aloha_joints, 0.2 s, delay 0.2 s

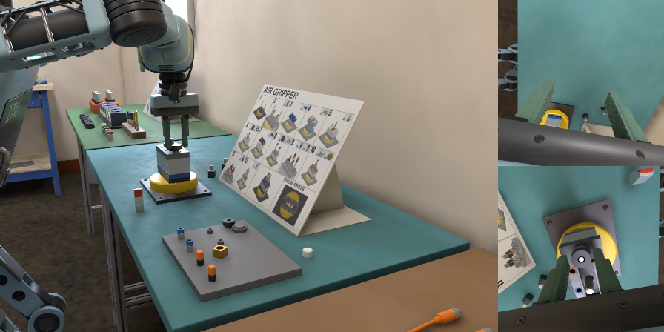R joints 129 12 -110 96 105 -72 160, 462 -12 138, 0 0 -100, -99 -15 0, 32. L joints 126 65 -77 106 -77 111 -36, 441 362 304, 0 0 -100, 99 17 0, 68. Torso joints 435. Base. Camera 359 -1083 381, 25 93 -28, 96 -27 -1
[2.204, 1.130, -1.352, 1.853, -1.348, 1.939, -0.622, 0.62, 2.259, 0.217, -1.922, 1.680, 1.824, -1.260, 2.793, 0.29, 0.435, 0.000, 0.000, 0.000]

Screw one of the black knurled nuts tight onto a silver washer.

[2.214, 1.129, -1.347, 1.852, -1.344, 1.947, -0.620, 0.62, 2.222, 0.235, -1.863, 1.684, 1.784, -1.314, 2.002, 0.29, 0.433, 0.000, 0.000, 0.000]
